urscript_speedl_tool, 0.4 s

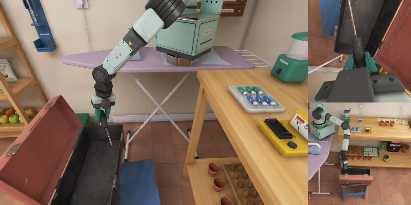R -245 494 567, -21 97 -6, -83 -21 -52, 33. Camera 1224, 0 59 81, 100 0 0

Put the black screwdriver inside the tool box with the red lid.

speedl(in_tool([0.001, -0.010, 0.055, -0.01, 0.01, 0.05]), a=5)
rq_move(254)
